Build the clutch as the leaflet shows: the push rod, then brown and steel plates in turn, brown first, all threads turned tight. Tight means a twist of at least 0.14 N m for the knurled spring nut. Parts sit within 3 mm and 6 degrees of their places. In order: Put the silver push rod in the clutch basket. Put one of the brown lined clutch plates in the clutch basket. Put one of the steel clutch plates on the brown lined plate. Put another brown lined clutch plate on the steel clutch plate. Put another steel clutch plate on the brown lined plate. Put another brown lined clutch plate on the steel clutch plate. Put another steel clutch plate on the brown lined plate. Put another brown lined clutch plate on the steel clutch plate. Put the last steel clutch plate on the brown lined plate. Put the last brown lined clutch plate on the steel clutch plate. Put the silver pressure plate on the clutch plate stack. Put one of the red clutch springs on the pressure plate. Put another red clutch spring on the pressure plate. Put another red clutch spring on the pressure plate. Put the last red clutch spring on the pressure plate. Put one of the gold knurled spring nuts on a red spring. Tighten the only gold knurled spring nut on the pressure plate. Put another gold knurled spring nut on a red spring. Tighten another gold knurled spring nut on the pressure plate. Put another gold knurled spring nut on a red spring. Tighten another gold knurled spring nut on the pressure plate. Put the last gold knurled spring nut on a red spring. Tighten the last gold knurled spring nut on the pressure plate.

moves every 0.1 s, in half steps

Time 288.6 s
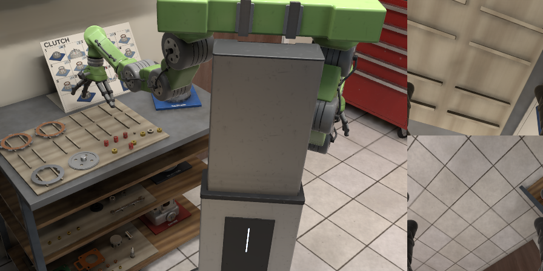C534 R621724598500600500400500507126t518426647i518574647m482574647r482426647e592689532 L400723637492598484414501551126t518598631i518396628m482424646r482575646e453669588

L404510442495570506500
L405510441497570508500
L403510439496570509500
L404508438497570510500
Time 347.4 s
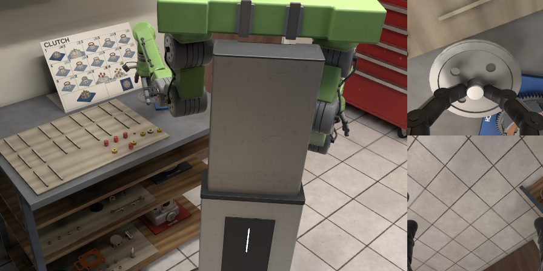C534 R621724598500600500400500507126t518426647i518574647m482574647r482426647e592690532 L451717648499600499466500594126t518598631i518396628m482485645r482516644e478678578

L542488561
L541488559501506498500
L542488561501506498500
L540490561502506501500
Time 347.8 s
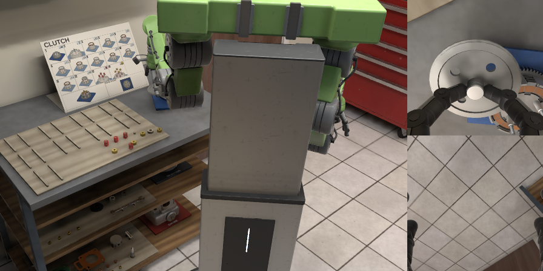C534 R621724598500600500400500507126t518426647i518574647m482574647r482426647e592690532 L460715661500600499470501595126t518598631i518396628m482485645r482516644e479675589

L541490562502506501500
L540490561503506500500
L539490558503504500500
L539492555503504500500
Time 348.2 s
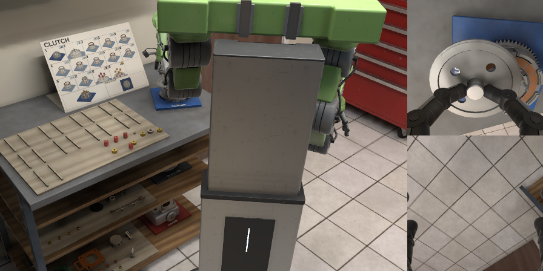C534 R621724598500600500400500507126t518426647i518574647m482574647r482426647e592690532 L468714674499600499473501596126t518598631i518396628m482485645r482516644e482670599

L536494553503504500500
L532494548503504500500
L528496540503504500500
L524496535503504500500
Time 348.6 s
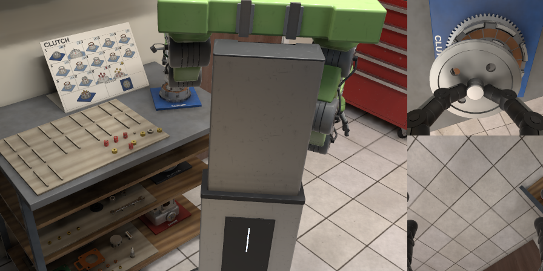C534 R621724598500600500400500507126t518426647i518574647m482574647r482426647e592689532 L475714684500600499476501597126t518598631i518396628m482485645r482516644e484664607

L520498530
L517498525503502500500
L509504514
L504508505
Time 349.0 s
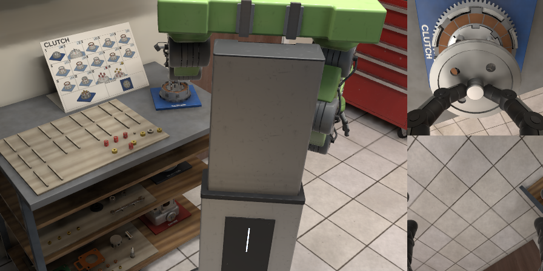C534 R621724598500600500400500507126t518426647i518574647m482574647r482426647e592689532 L478715689500600500477500597126t518598631i518396628m482485645r482516644e486659612

L503508500
hold
L500496497
hold
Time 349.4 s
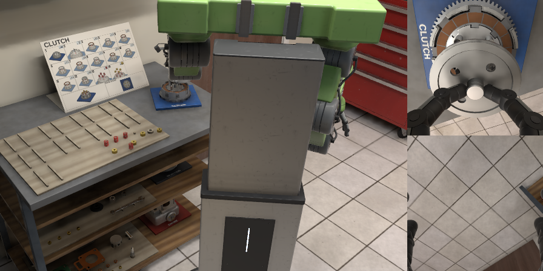C534 R621724598500600500400500507126t518426647i518574647m482574647r482426647e592689532 L478716689500600500477500597126t518598631i518396628m482485645r482516644e486660612

L498498496500502500500
L486500495499512502500
L474500491499522502500
L471502492499524502500
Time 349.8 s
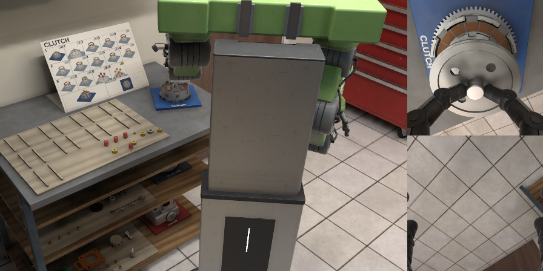C534 R621724598500600500400500507126t518426647i518574647m482574647r482426647e592689532 L474716688499600500487500599126t518598631i518396628m482485645r482516644e485659612

L479508492499518502500
L489514495499510502500
L498518496
L501520498
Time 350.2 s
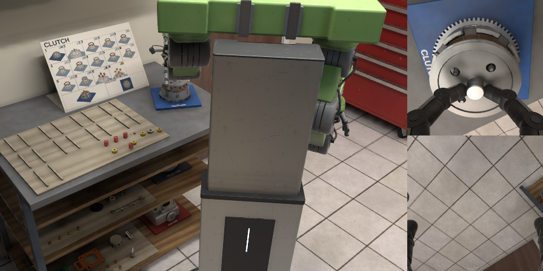C534 R621724598500600500400500507126t518426647i518574647m482574647r482426647e592689532 L472719688498600499494501600126t518598631i518396628m482485645r482516644e483660612

L501520498
L501520496
L501520496
L501520496
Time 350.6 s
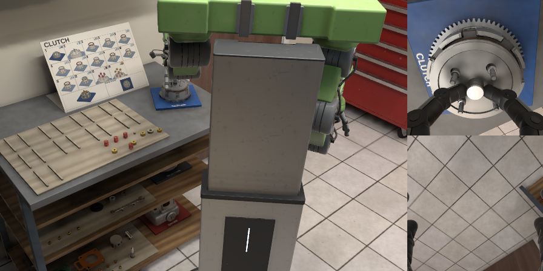C534 R621724598500600500400500507126t518426647i518574647m482574647r482426647e592689532 L472724688498600499494501600126t518598631i518396628m482485645r482516644e484661611

L500516497
L500510497
hold
hold
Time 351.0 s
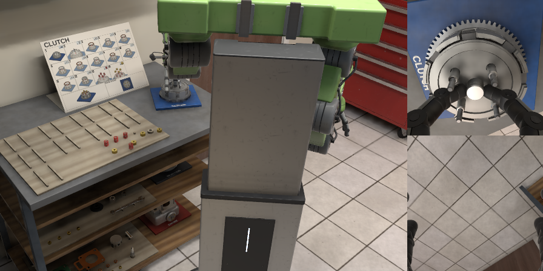C534 R621724598500600500400500507126t518426647i518574647m482574647r482426647e592689532 L472726688498600499494501600126t518598631i518396628m482485645r482516644e483662611

hold
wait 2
Re500502503 L500496497e499490502
Le499492502
L498496496
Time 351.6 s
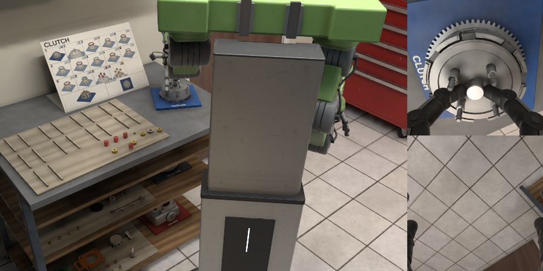C534 R621724598500600500400500507126t518426647i518574647m482574647r482426647e592690532 L472726688498600499494501600126t518598631i518396628m482485645r482516644e483661611

hold
hold
Lm500492500r500508500
Lm500494499r500506499
Lr500506498
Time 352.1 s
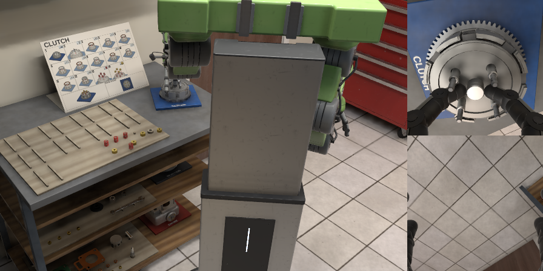C534 R621724598500600500400500507126t518426647i518574647m482574647r482426647e592690532 L472726688498600499494501600126t518598631i518396628m482483644r482518644e483661611

Lm500492500r500508500
L502498497m500491502r500507502
Lm500493502r500505502
Lm500497502r500502502
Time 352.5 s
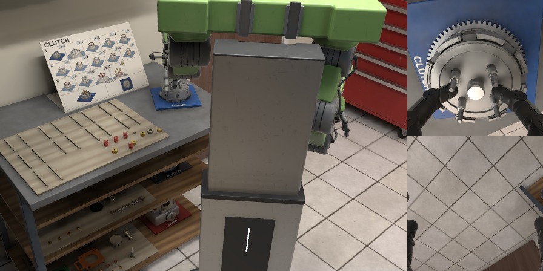C534 R621724598500600500400500507126t518426647i518574647m482574647r482426647e592690532 L472726687498600499494501600126t518598631i518396628m482474645r482527645e483661611

hold
Lr500500501
Lr500500501
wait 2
L500478497
L498456496
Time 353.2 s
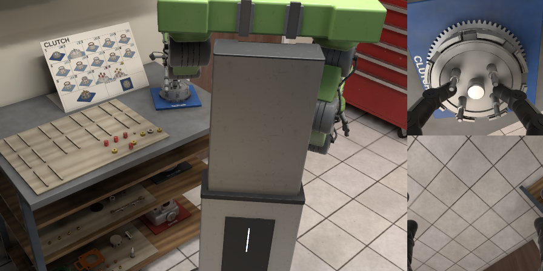C534 R621724598500600500400500507126t518426647i518574647m482574647r482426647e592690532 L472725687498600499494501600126t518598631i518396628m482472646r482528647e483661611

L498442493502500501500
L495444486
L477450464500498500500
L456460438498496499500
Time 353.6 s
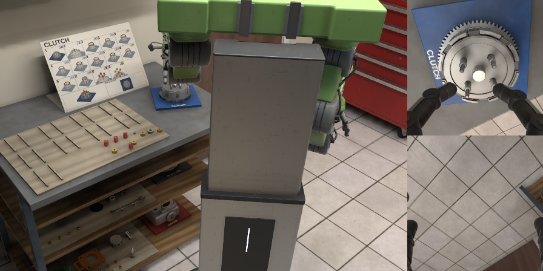C534 R621724598500600500400500507126t518426647i518574647m482574647r482426647e592690532 L470714685498600500493500600126t518598631i518396628m482472646r482528647e483661609

L441480415498494499500
L435496406498494499500
L433512402498496499500
L432518403498496499500
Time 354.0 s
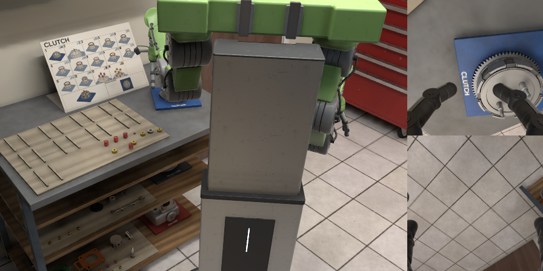C534 R621724598500600500400500507126t518426647i518574647m482574647r482426647e592690532 L457712667498600501490499599126t518598631i518396628m482472646r482528647e478670594

L433520405497494500500
L433522405497494500500
L433522405496494499500
L432524403497494498500
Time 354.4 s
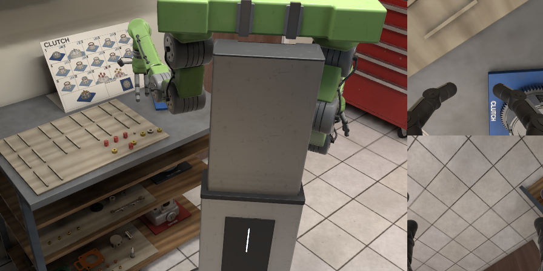C534 R621724598500600500400500507126t518426647i518574647m482574647r482426647e592690532 L443716648499600501486499599126t518598631i518396628m482472646r482528647e474676580

L432522403498494499500
L432522403
L433520405497496500500
L435520409497494500500
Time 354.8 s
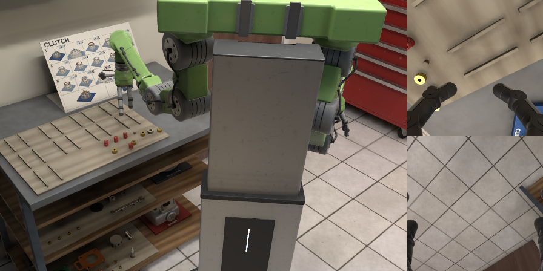C534 R621724598500600500400500507126t518426647i518574647m482574647r482426647e592690532 L429721629500600501482499598126t518598631i518396628m482472646r482528647e472680568

L442516416497494500500
L450512426499496502500
L461508442500496500500
L470504456
